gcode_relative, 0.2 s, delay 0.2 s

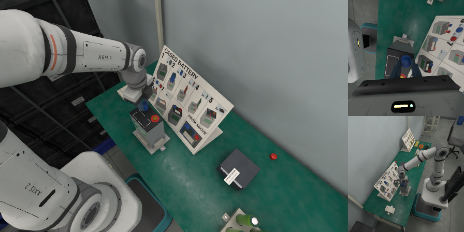R 412 132 1011, 0 0 -100, 96 26 0, 25. Base. Camera 228 -207 1537, 37 35 -86, 69 -73 0

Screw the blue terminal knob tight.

G91 G1 X0.0 Y-0.5 Z-0.1 A0.0 B0.0 C-23.6 S0.0
